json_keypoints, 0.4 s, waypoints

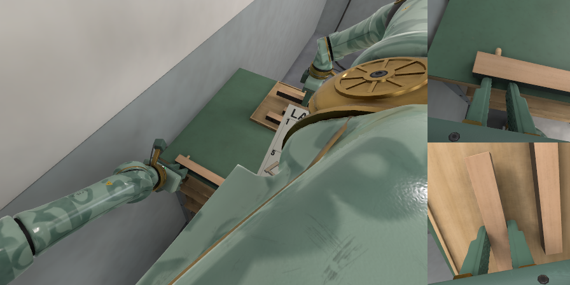R 178 -737 48, -1 -2 -100, -9 100 -2, 22. L 362 -238 17, 6 -66 -75, -99 -11 1, 20. Base. Head -52 54. Camera 84 -58 604, 36 -45 -81, -78 -62 0
{"right": {"points": [179.6, -734.5, 167.8, 180.3, -757.8, 48.2, 176.5, -715.6, 47.5]}, "left": {"points": [353.8, -159.7, 107.4, 341.6, -240.4, 17.2, 381.5, -236.2, 16.9]}, "base": [0.0, 0.0, 0.000], "head": [-0.899, 0.950]}

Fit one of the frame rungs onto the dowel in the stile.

{"right": {"points": [229.2, -686.8, 189.0, 232.9, -697.9, 69.2, 225.5, -679.4, 68.9]}, "left": {"points": [353.8, -159.4, 107.5, 341.7, -240.2, 17.3, 381.5, -235.9, 17.0]}, "base": [0.1, 0.0, 0.000]}
